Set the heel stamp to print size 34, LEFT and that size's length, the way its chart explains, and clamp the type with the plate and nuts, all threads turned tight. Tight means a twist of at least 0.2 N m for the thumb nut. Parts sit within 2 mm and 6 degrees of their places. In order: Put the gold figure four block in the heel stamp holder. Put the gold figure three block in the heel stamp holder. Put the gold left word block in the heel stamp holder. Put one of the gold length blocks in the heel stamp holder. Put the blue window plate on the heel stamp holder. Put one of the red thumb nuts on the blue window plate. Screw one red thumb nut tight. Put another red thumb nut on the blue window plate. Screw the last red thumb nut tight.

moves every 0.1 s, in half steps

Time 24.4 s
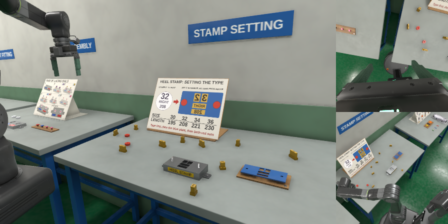C514 R383515510500600500596500471110e364430423

R500498498
B500497498
R500500498 B500488494
B500477488
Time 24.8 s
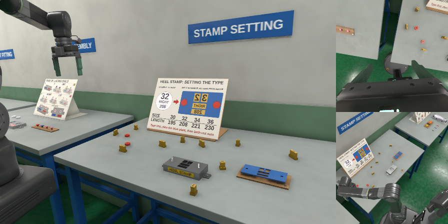C514 R387515509500600500595500470110e366430423

B500465481
B500455476
B500448472
B499442469
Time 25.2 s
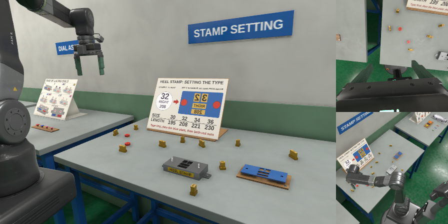C514 R417515499500600500593500462110e387430416

B499438466
B499436465
B499436465
B499438467
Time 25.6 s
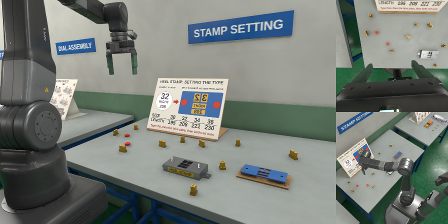C514 R456515483500600500588500452110e416430404

B499443469
B499450473
B500459477
B500468482
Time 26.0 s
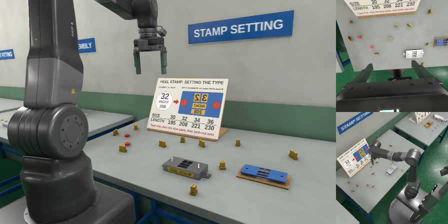C514 R484515468500600500584500446110e439430392

B500479488
B500490495
hold
hold
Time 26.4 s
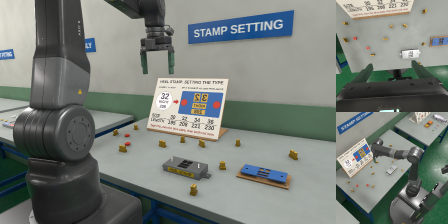C514 R488515465500600500583500444110e445430388

hold
hold
R496506506500500500460
R489514521500500500460
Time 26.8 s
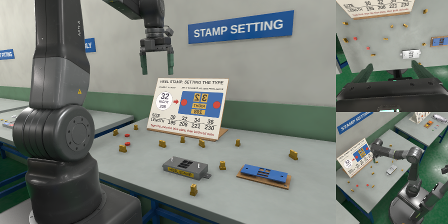C514 R488516466500600500583500444110e445430389

R480528541500502500460
R471540558
R464554576500502500460
R459562591502504500466
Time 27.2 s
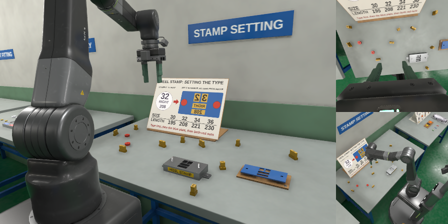C514 R481526481500600499582499443047e446433401

R456566597502506500500
R453568595502506500500
R455568595502506500500
R455566595502506500500
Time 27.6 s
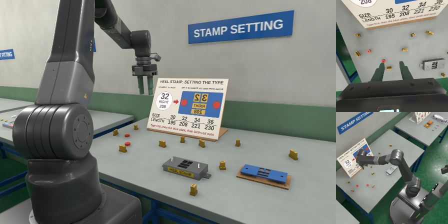C514 R471542503500600499579499439042e445443421

R456566597502506502500
R456566597502506502500
R455566595502506500500
R455568595502506500500
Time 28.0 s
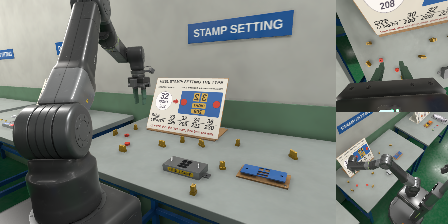C514 R461557525500600499576499435042e441458441

R457568595502504500500
R459568593502504500500
R463566582502504500500
R468562570
